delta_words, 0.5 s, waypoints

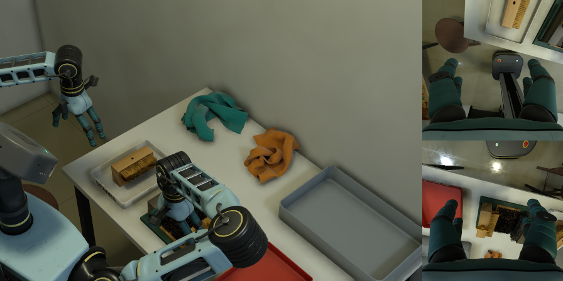R -57 1329 1060, 0 100 0, -83 0 55, 112, tips 19 -66 131, 19 66 131, -19 66 131, -19 -66 131. L -326 1239 1330, 0 100 0, 83 0 -55, 112, tips 19 66 131, 19 -66 131, -19 -66 131, -19 66 131. Base. Camera 1497, 2 69 72, 100 -2 0

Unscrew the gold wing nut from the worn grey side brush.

R left 1 up 1 L left 1 B608575449
